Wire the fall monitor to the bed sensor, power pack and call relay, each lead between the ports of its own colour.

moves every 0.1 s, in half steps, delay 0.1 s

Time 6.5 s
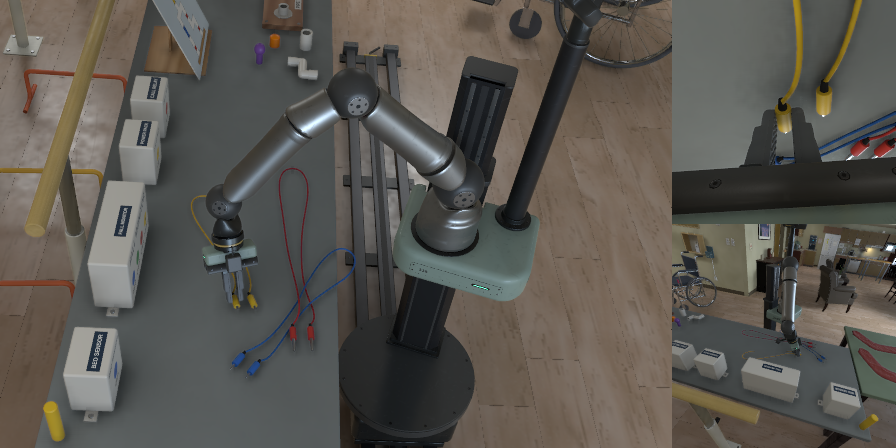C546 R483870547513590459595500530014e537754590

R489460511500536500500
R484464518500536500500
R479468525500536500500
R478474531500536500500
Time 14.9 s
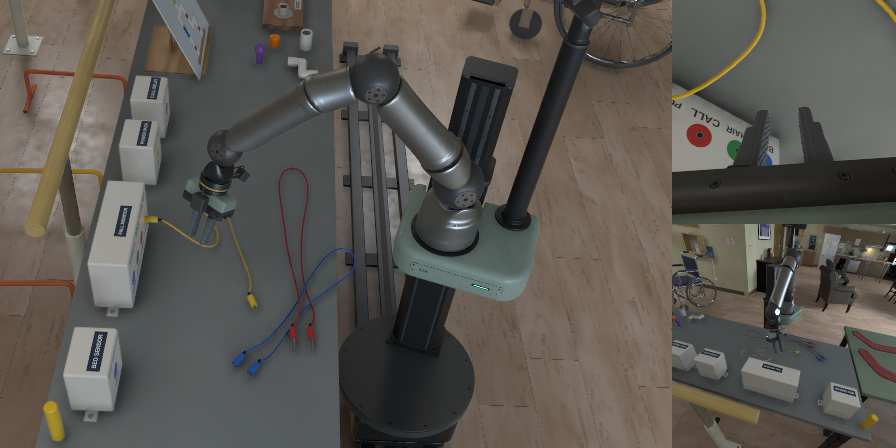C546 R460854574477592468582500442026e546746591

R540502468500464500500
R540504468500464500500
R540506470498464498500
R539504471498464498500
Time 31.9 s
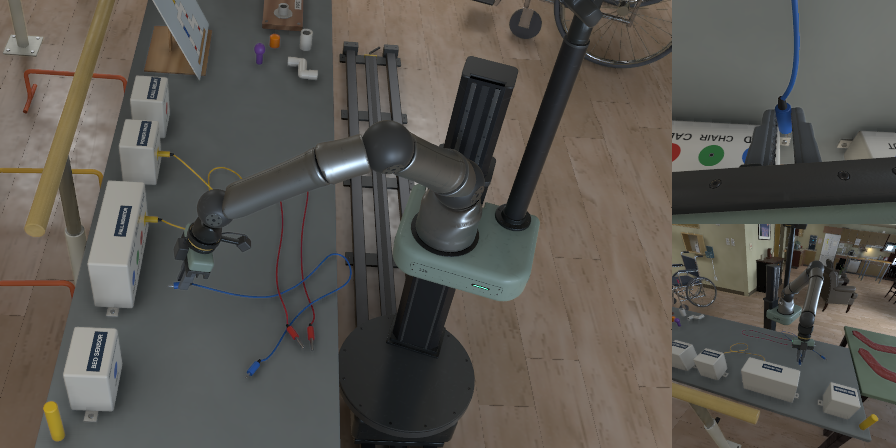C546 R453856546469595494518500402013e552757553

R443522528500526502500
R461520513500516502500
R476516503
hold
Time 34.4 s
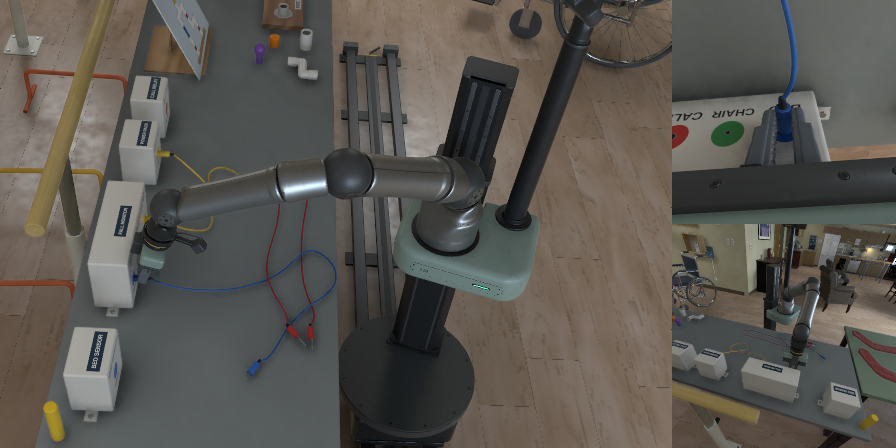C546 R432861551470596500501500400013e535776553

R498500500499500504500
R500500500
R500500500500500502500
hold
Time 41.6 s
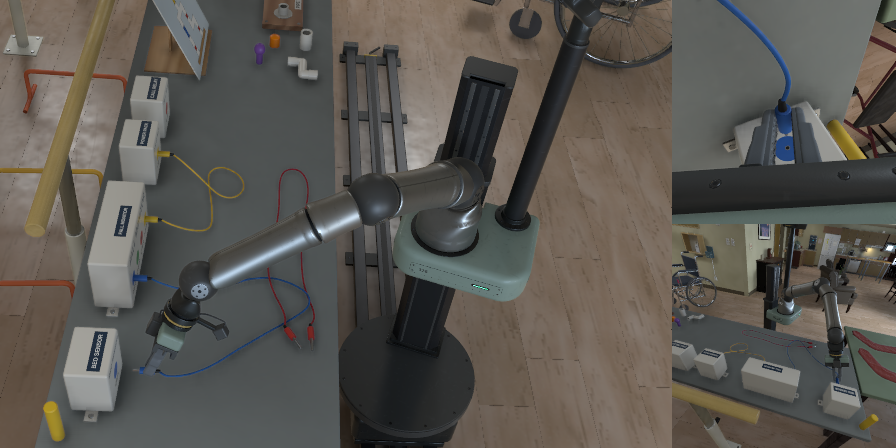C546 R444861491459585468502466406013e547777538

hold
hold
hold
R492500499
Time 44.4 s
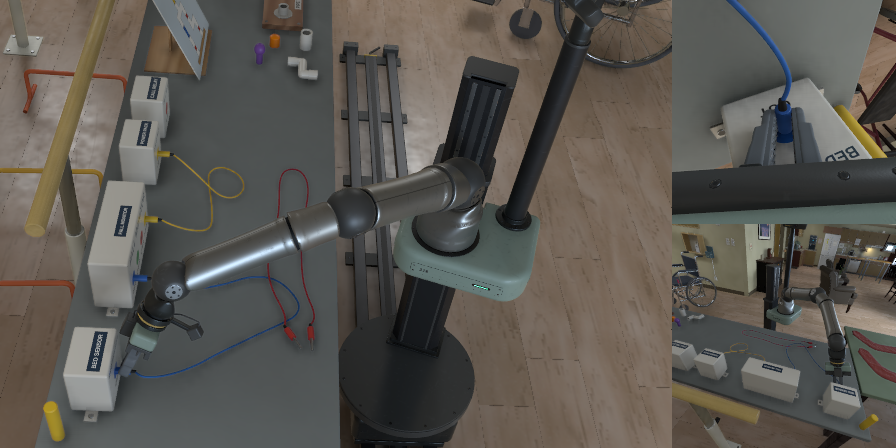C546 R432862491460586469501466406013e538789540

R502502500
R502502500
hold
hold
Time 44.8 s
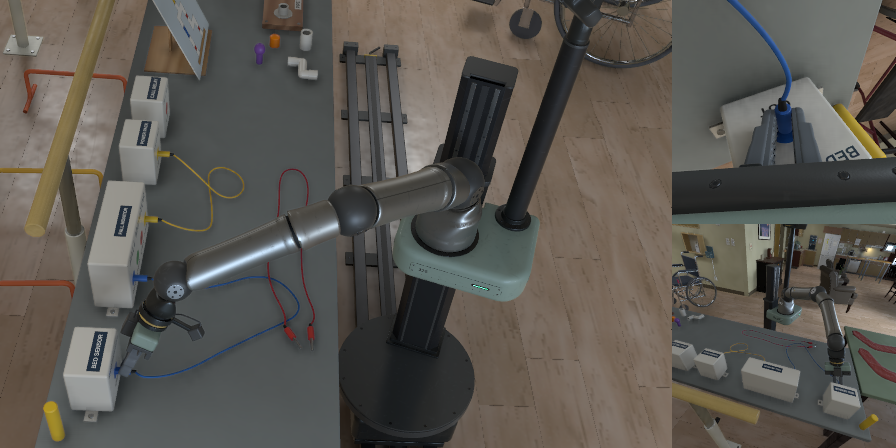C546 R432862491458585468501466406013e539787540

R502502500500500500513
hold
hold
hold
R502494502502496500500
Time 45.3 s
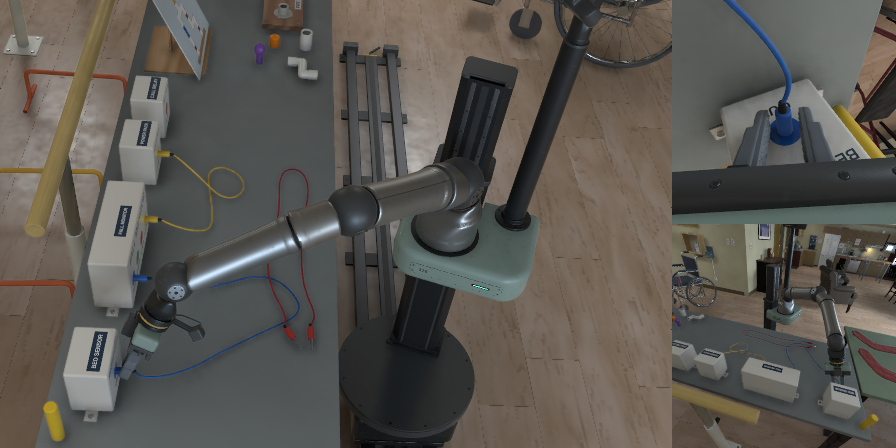C546 R433862491458585468501466406026e539787540

R509482507502490500500
R520476512502482500500
R532476516504472499500
R541482521506464501500
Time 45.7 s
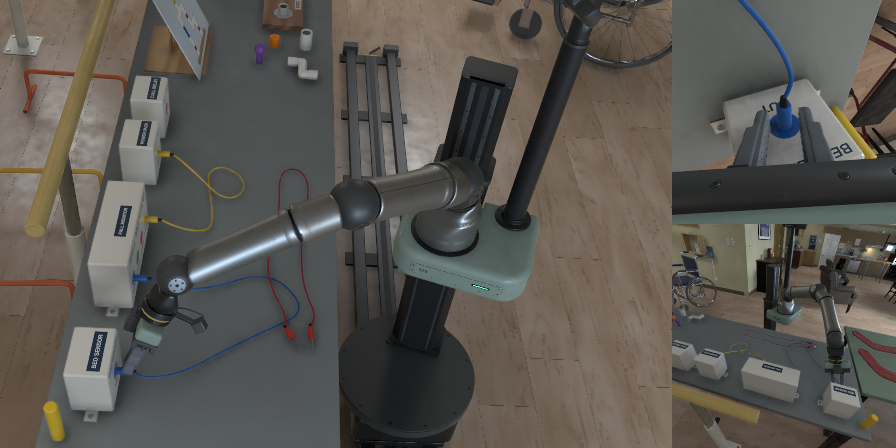C546 R435859492461585466509467406026e539783542

R547486522506462501500
R547490522506462501500
R547494522506462501500
R550496524504464501500e511462525
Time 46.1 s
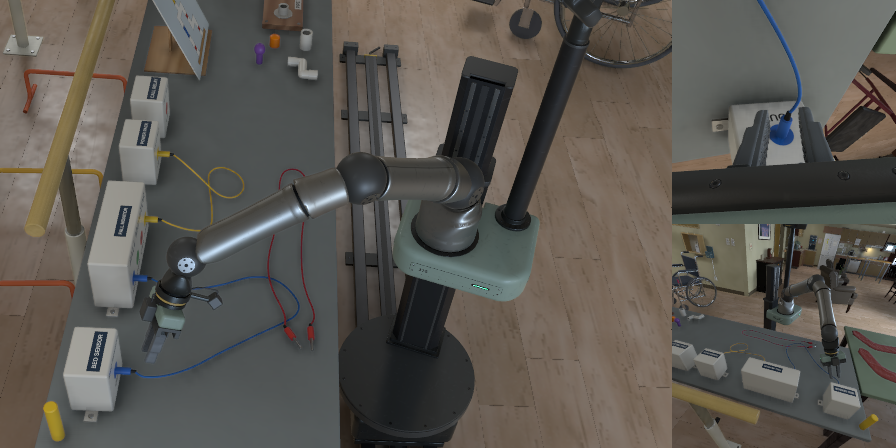C546 R445855497470587460536471411026e542771548

R549498522504464501500
R549498522504462503500
R548500524504462503500
R549498522504462503500
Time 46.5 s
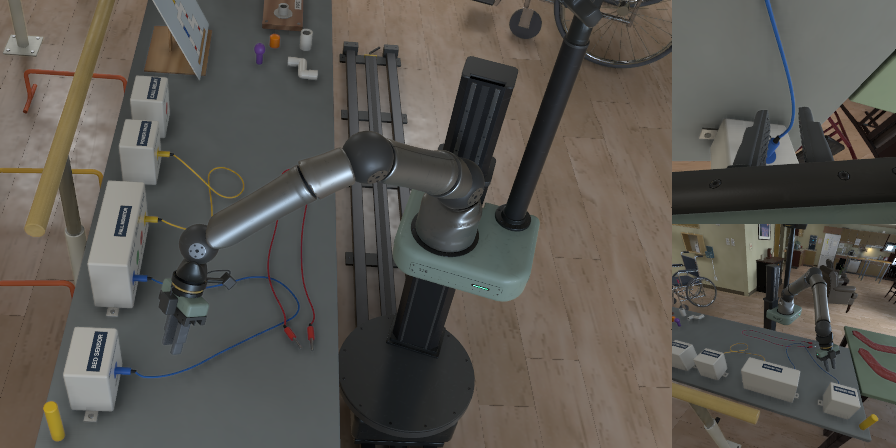C546 R456855502480588456560475424026e544763555

R549500522504462503500
R552502523504464503500
R550502524504464503500
R549500522503462506500
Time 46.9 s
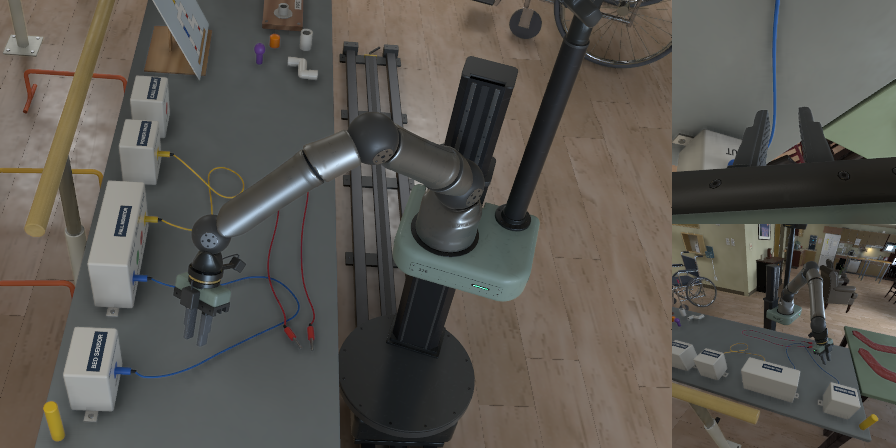C546 R467855507490589455580480444026e546757561

R550502524503462506500
R552502523503462504500
R550502524503464504500
R550504524503464506500
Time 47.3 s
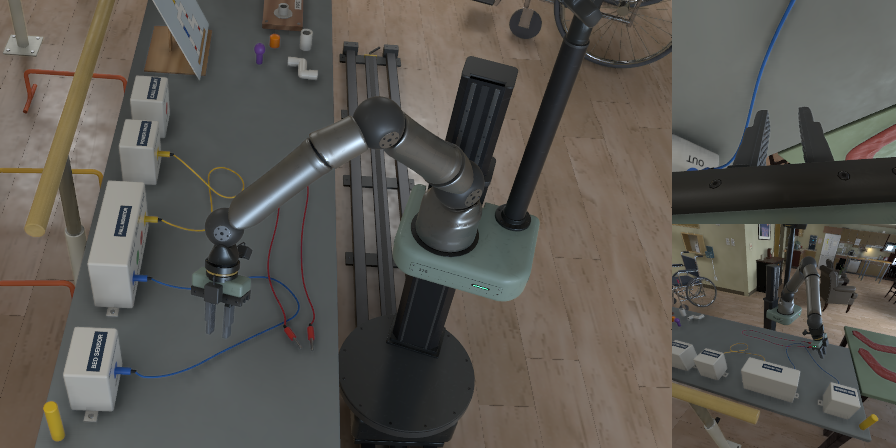C546 R478855512500589455594485469026e548752566

R552504523501462506500
R552506523501462504500
R550506526501464504500
R550506524501464506500
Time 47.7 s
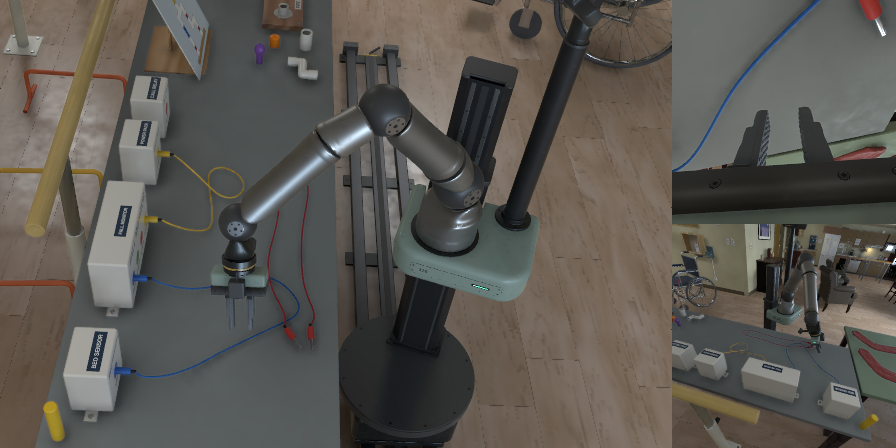C546 R490856517509590457599489498026e551748570

R550506524499462506500
R550508524499462504500
R548510526499464504500
R550512524499462504500
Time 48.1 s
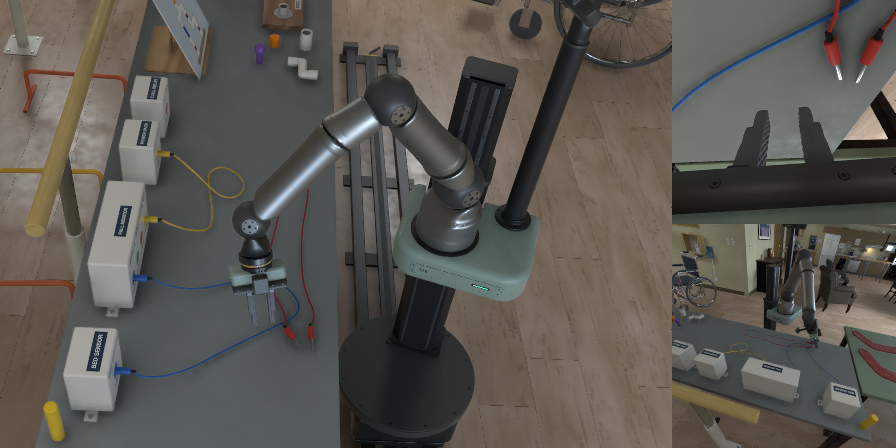C546 R501858523517590460596494526026e553745575

R548516524499462504500
R541524523497466504500e502498502
R535532518497470504500e494504497
R522532511498478502500
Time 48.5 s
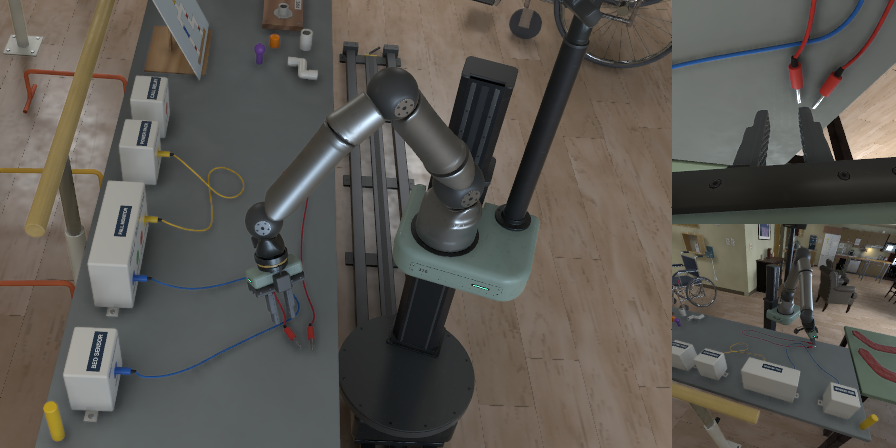C546 R511861528524590464585498552026e554743577

R509528505500490500500
R502518502
R500508500500500500500
hold
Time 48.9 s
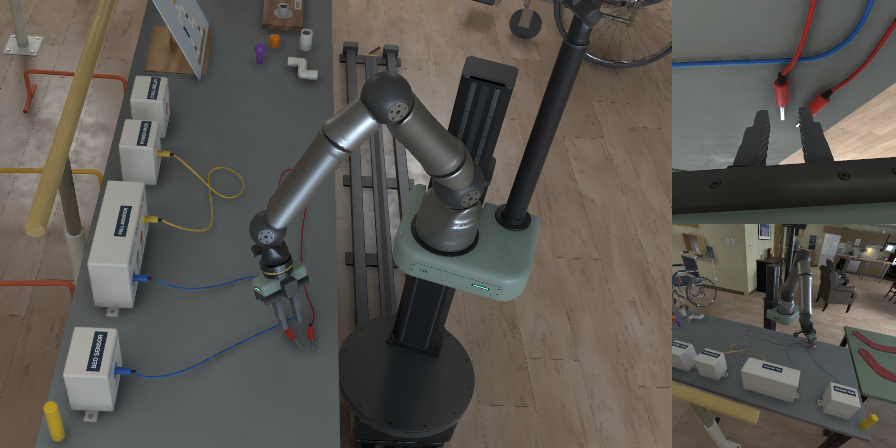C546 R514868530527590466579499561026e551745576

hold
R498508500500502502500
R498518500502506502500
R500526500502508500500
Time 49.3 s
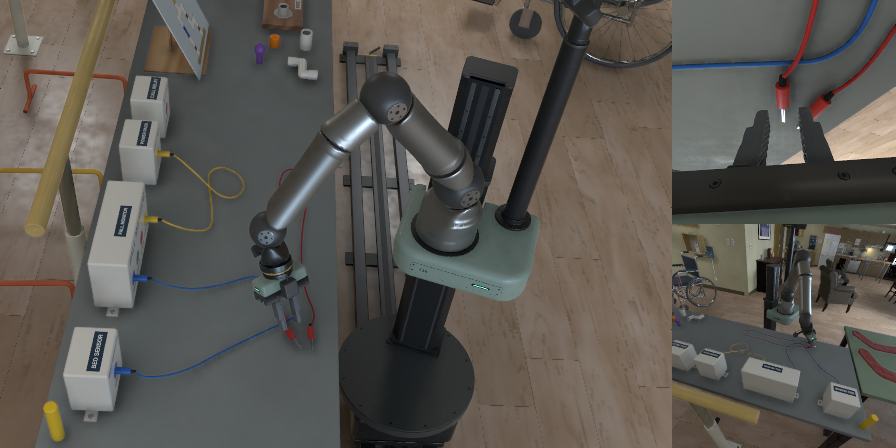C546 R514868530526590466580500560026e551746576

R498530500500510500500
R498526502
R498516502
R500508500
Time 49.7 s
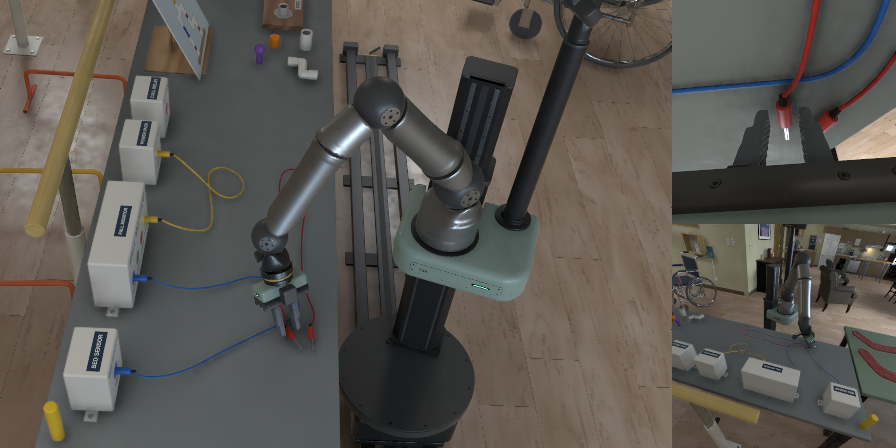C546 R514874530524591465583500556026e548748575

hold
hold
R500500500500500500474
hold
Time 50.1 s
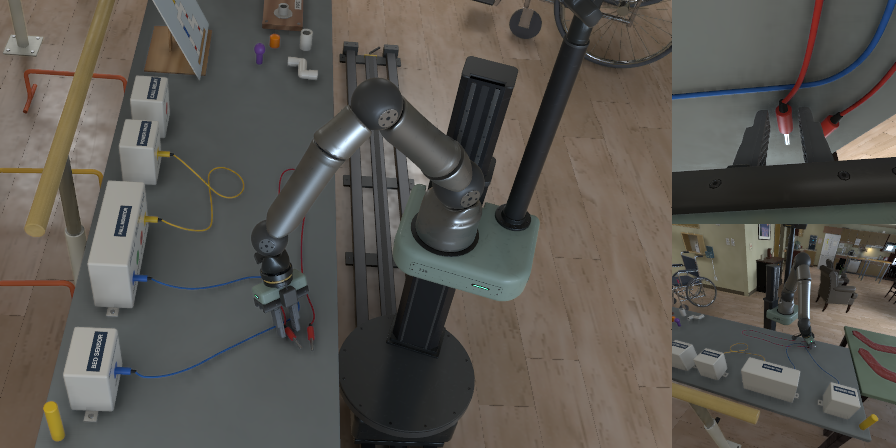C546 R514875530524591465583500556026e547749575

hold
hold
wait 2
R500486500500506500500
R498470498500514500500
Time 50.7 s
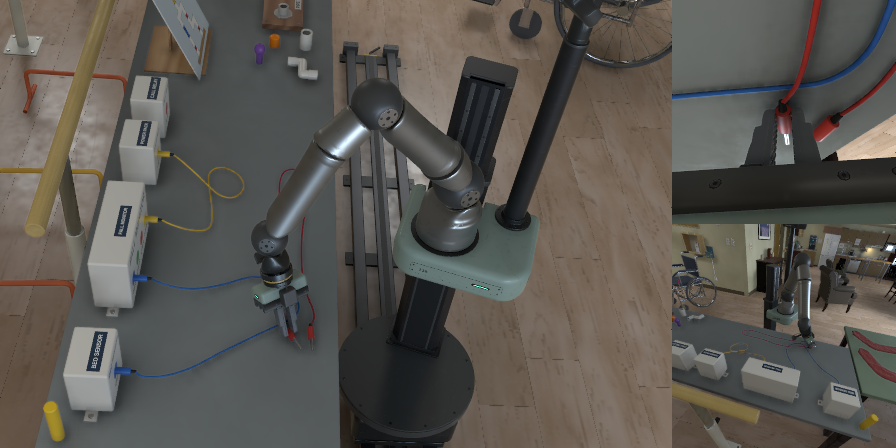C546 R514875530524591465583500556013e547749575

R496458501500524500500
R493452505500532500500
R483450512500536500500
R474456518500536500500
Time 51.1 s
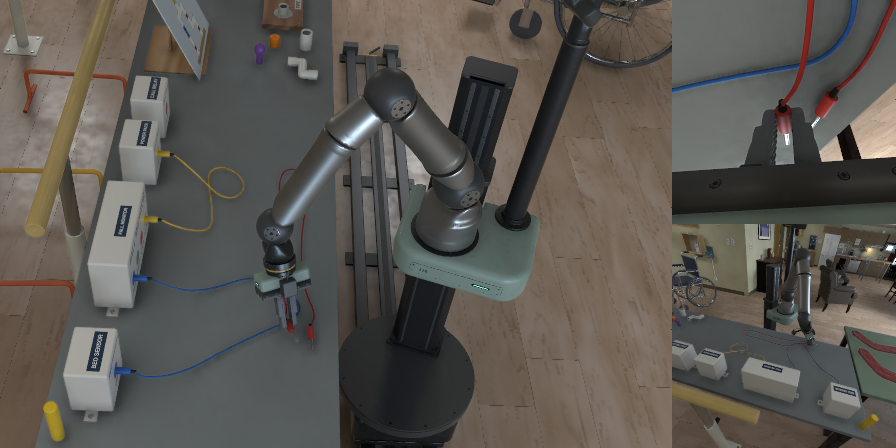C546 R513867530517591461592500540013e554743578

R467466525500536500500
R461472529500536500500
R458478532500536500500
R458484532500536500500
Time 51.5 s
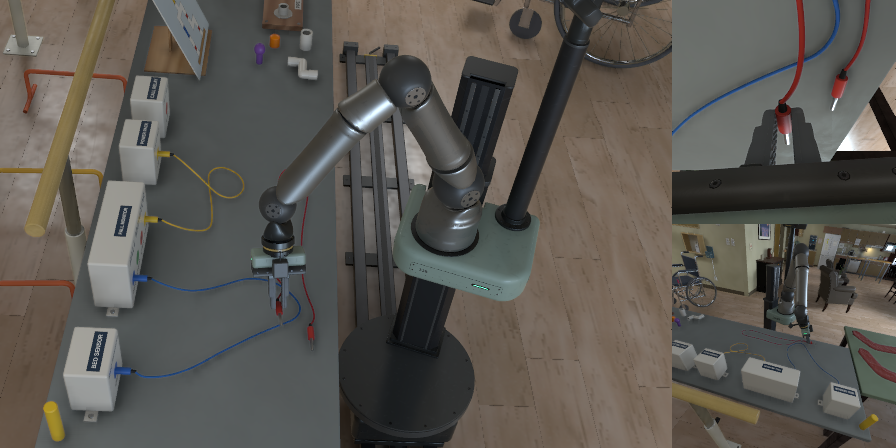C546 R506858536505591458599500513013e560739581

R458490534500536500500
R456492534500536500500
R454492536500536500500
R456494536500536500500
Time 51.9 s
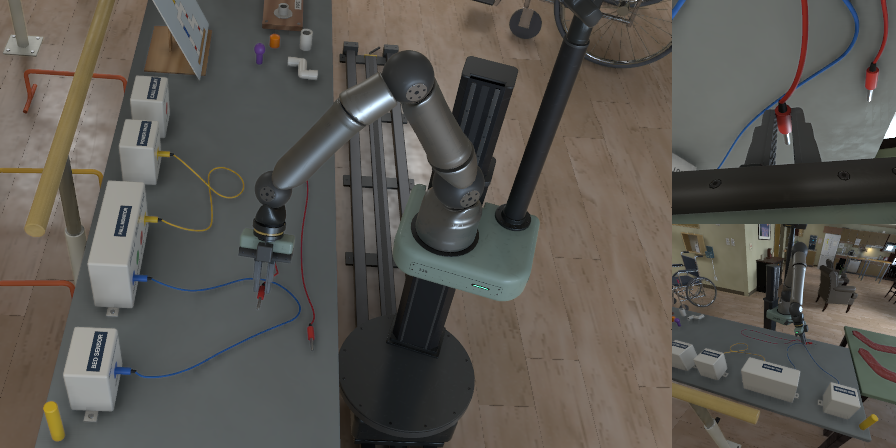C546 R496856543494591458599500485013e561738583

R456496536500536502500
R456498536500536502500
R454500536500536500500
R456502536500536500500
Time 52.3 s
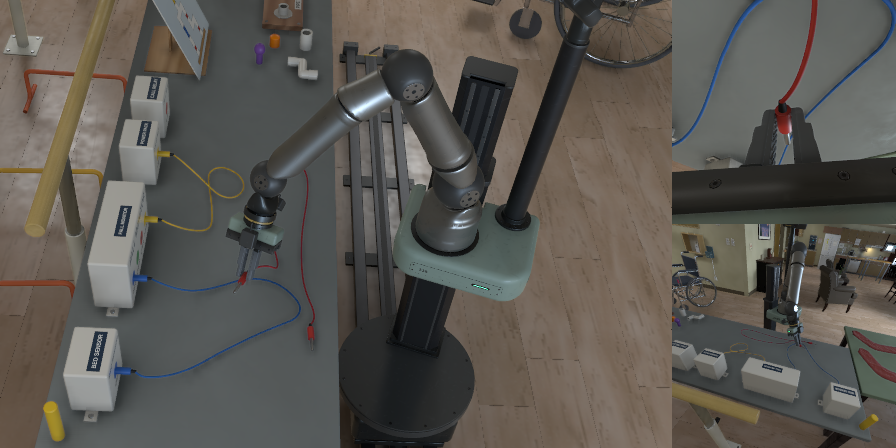C546 R486855551482590461591500458013e560738584

R456502536502536500500
R456500536500536500500
R454502536500536500500
R456502536500536500500
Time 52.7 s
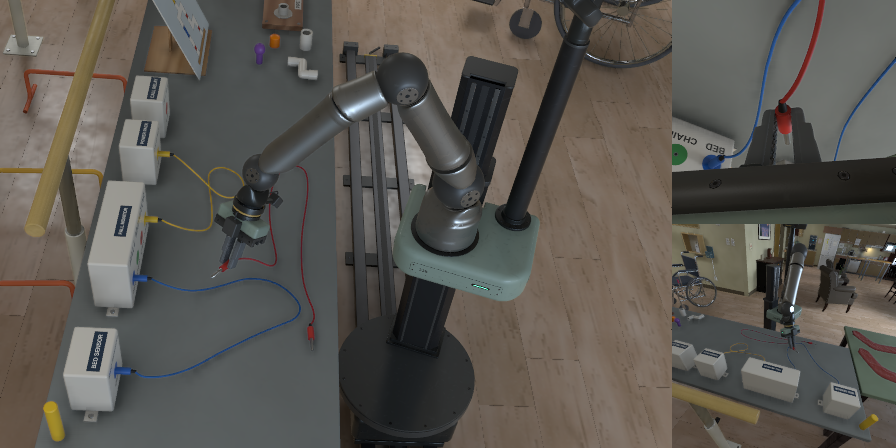C546 R476855559472591468575500434013e558739583

R456502534500536502500
R456502536500536502500
R454504534500536500500
R454504534502536500500
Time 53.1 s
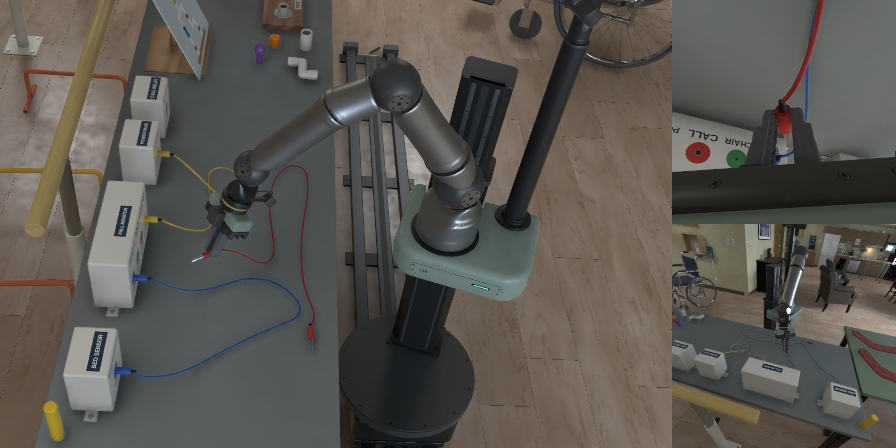C546 R466855568464590477554500416013e555742580

R454506534502536500500e481524462
R454506532500536500500e479528462
R454508530500536502500e477532463
R453510528500536502500
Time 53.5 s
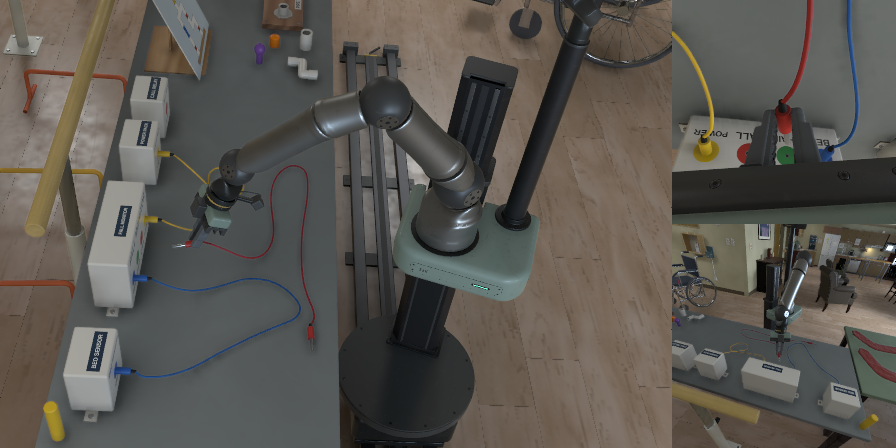C546 R456857575460591488528500404013e550747573

R454514520500532500500
R456518516500526500500
R465516509500514502500
R478514503500506502500
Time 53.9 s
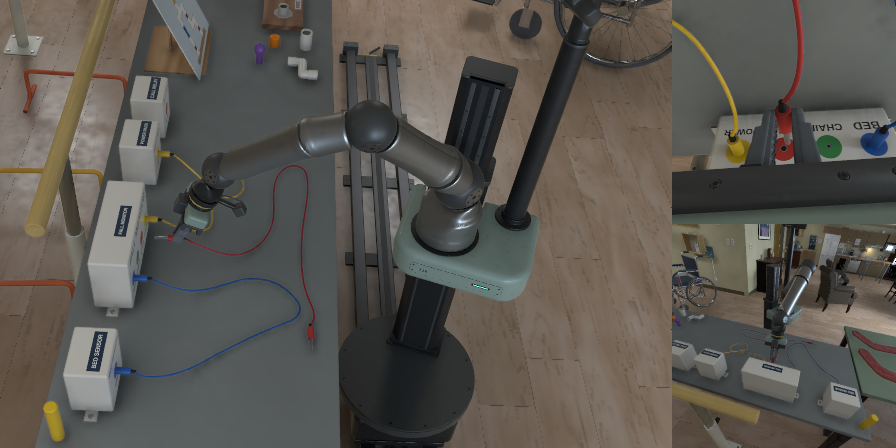C546 R446860580458591498504500400013e544756565

R490508499500502500500
hold
hold
hold
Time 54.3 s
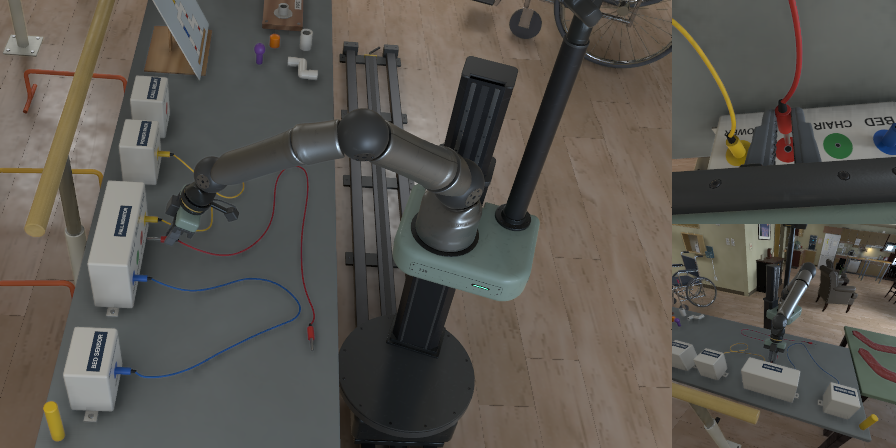C546 R443862580457590499501500400013e541759564

R492500501
R482498500
R478498499
R480500501
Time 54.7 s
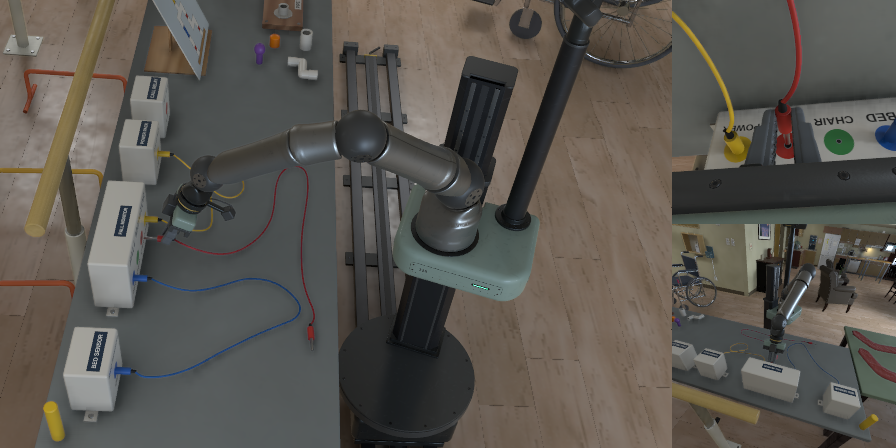C546 R440861580457591499501500400013e540760564

R478500501
R476500499
R474502499
R468500500
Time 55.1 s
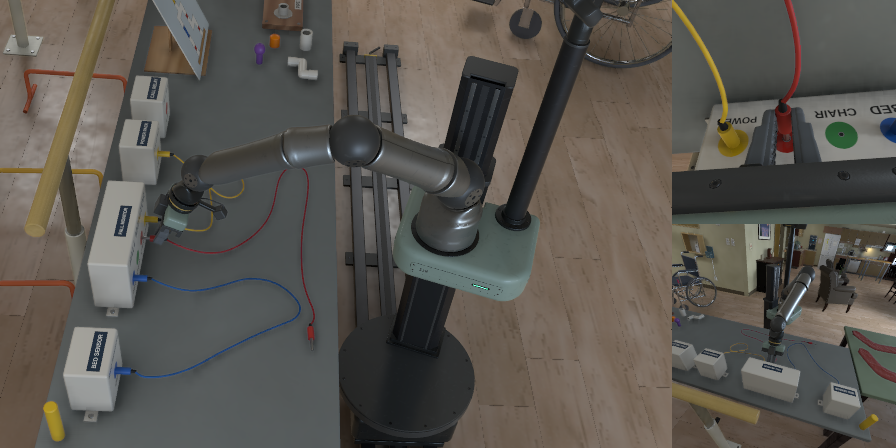C546 R436862580458591499501500400013e537764564

R466498500501500504500
R462496499501500508500
R462496499
hold
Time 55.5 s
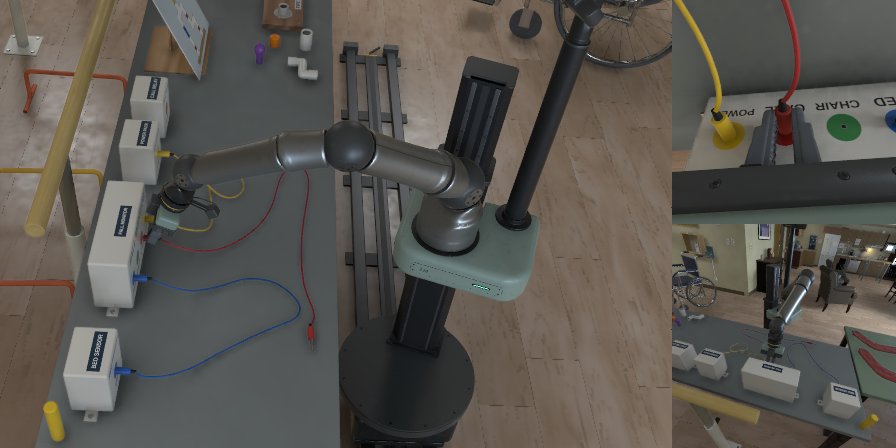C546 R432861580459591500501500400013e535767564

R480496501
hold
hold
R480496501499500508500
R478494501
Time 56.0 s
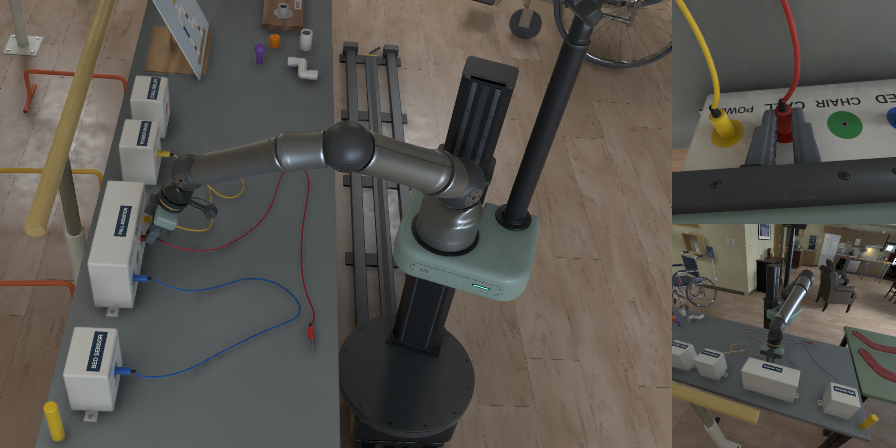C546 R431861580459591500502500400013e534768564

hold
R480496501
R490498501501500508500
R502500500501500504500
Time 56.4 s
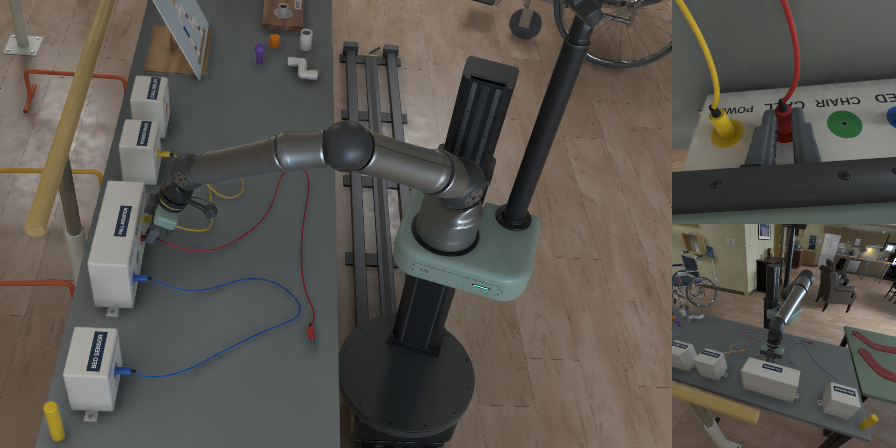C546 R431861580459591499502500400013e534768564

R504500501
hold
hold
R504500501500500498514
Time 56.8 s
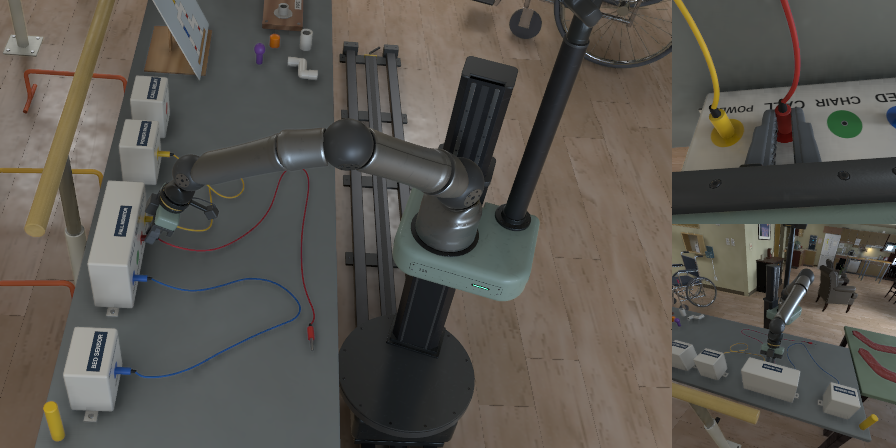C546 R431861580457590499502500400013e535766564

hold
hold
hold
R504494499500498500500
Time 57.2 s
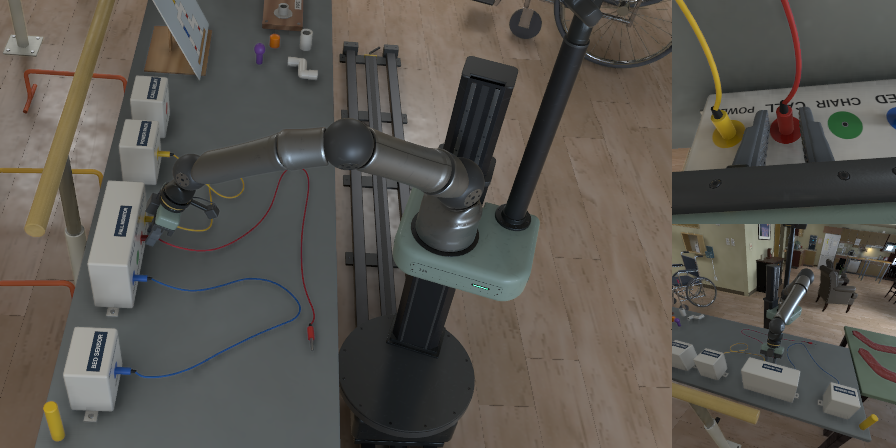C546 R432861580458591499502500400027e535766564

R508482499500490500500
R521474493500480500500
R542474482500470500500
R561478470500464500500
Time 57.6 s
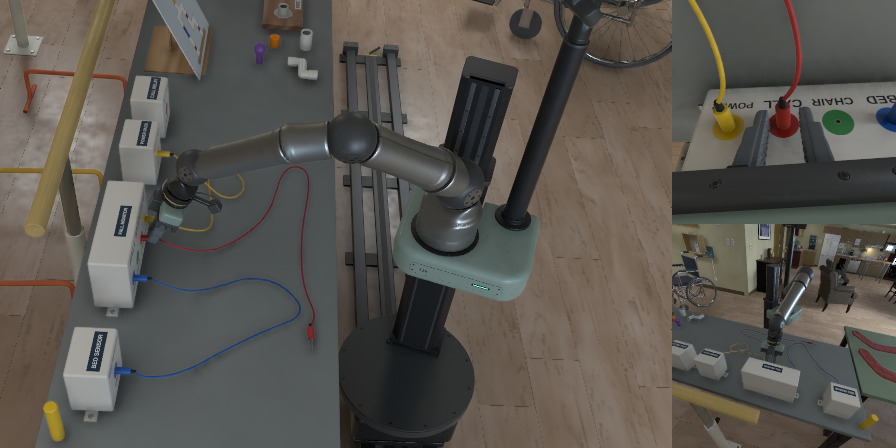C546 R434858580458591496510500400027e537762567

R574484462500464500500e545446522
R579490459500462500500e547450522
R583494455500462500500
R581498457500462500500
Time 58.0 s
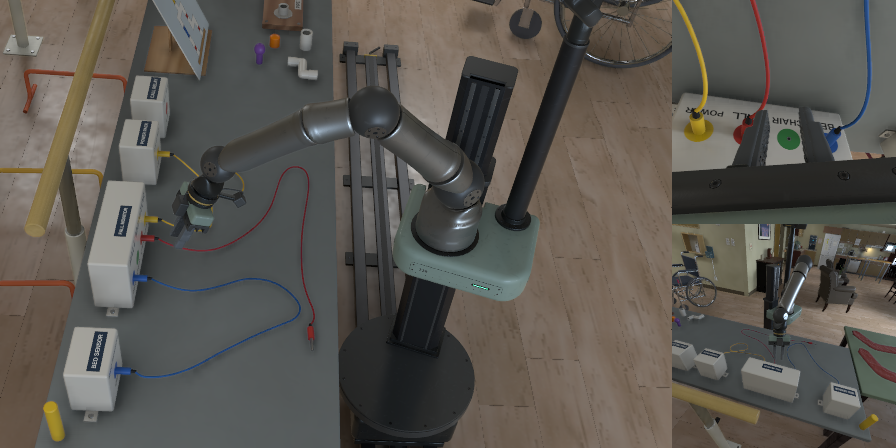C546 R450854572461591484538500407027e547750572

R583500455500462498500
R583500455500462498500
R583502453500462500500
R581504455500462500500
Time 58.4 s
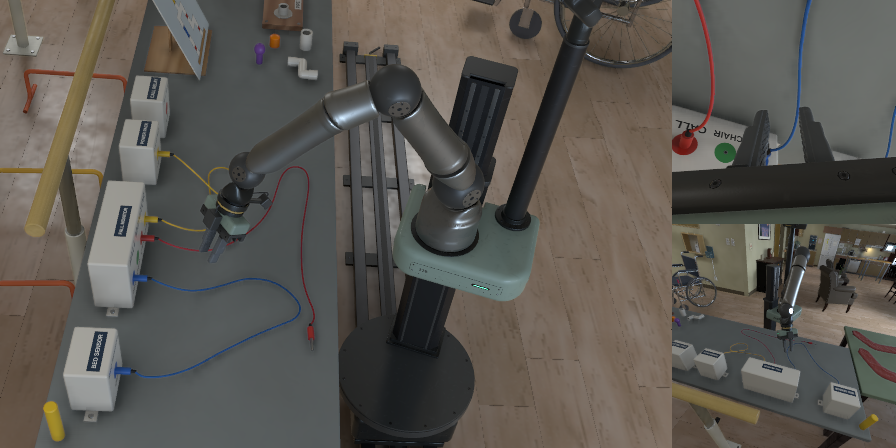C546 R468854562467591474563500422027e556741578

R581504455500462498500
R583504455500462498500
R583506455500462498500
R583506455500462498500
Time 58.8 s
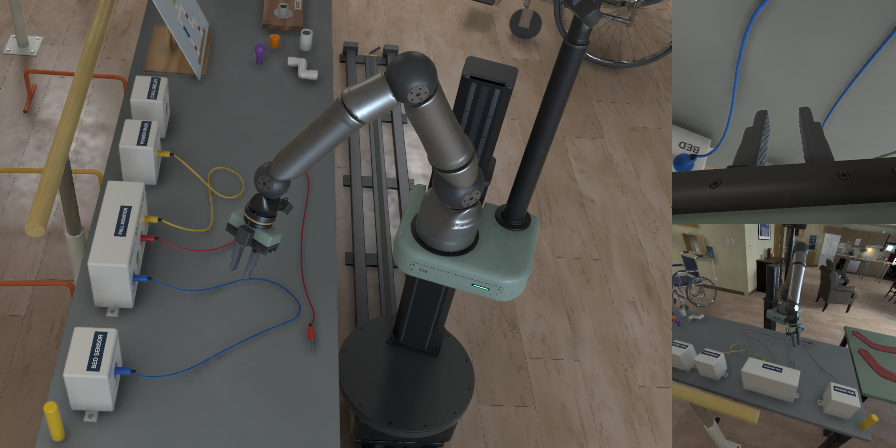C546 R487855551476591465583500444027e563737582

R583508455500462500500
R583510455500462500500
R581512457500464498500
R581518457500462498500
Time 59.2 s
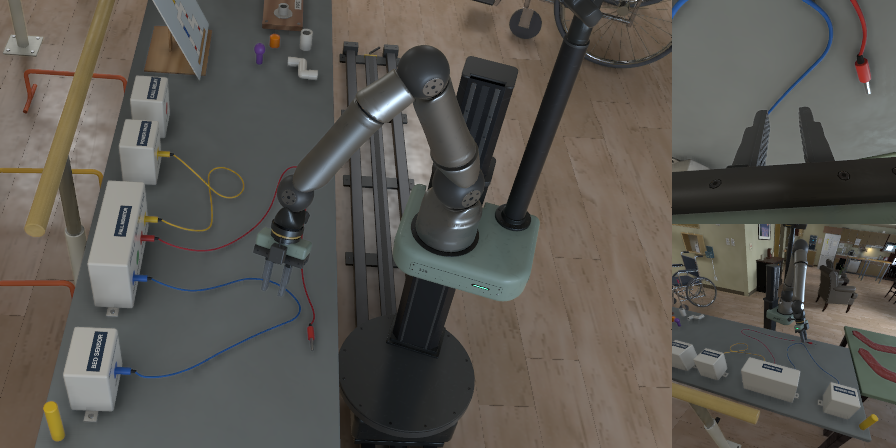C546 R506857541487591460596501471027e568734584

R579522459500462500500
R564526465500464500500
R545532476498468498500e479512481
R526534486498478498500e474514483
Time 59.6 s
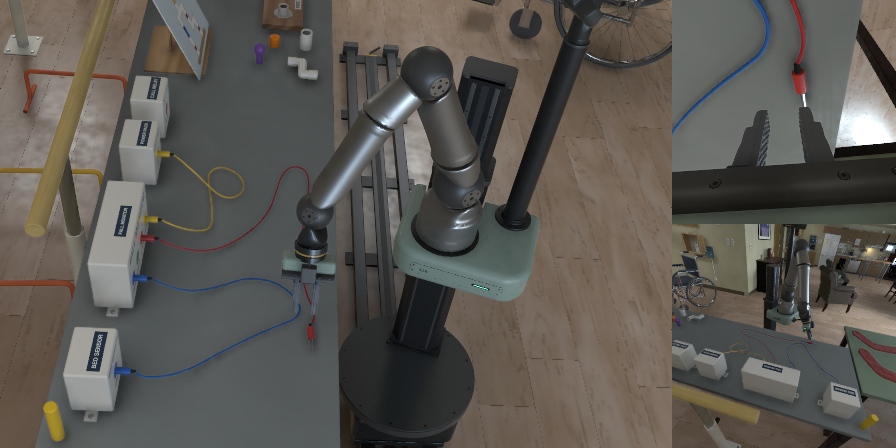C546 R522861532499591458600501499027e569734582

R511528494500490500500
R502518502
hold
hold
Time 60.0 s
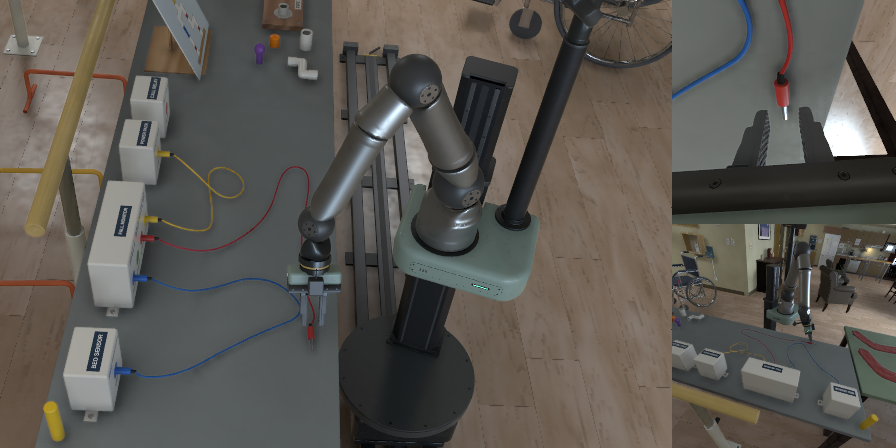C546 R526867531504591458600500510027e564737579

R498500500
hold
R500504500
R500514500
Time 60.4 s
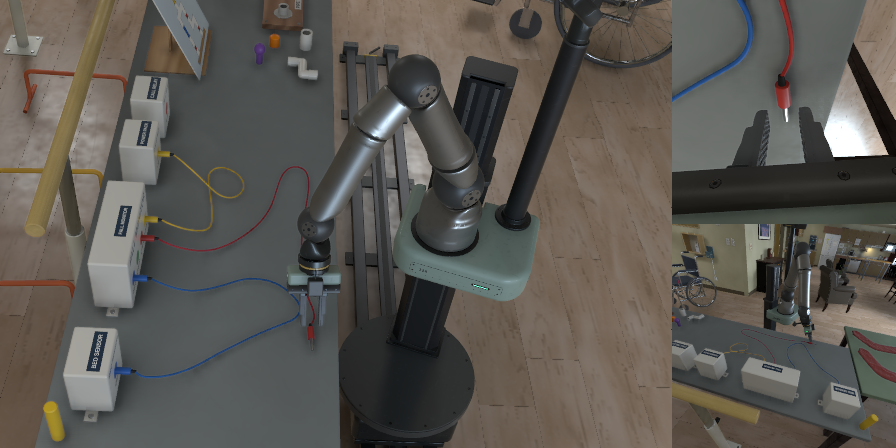C546 R526868531504591458600500509027e564737579

R498524500
R498528500
R500528500
R500522500
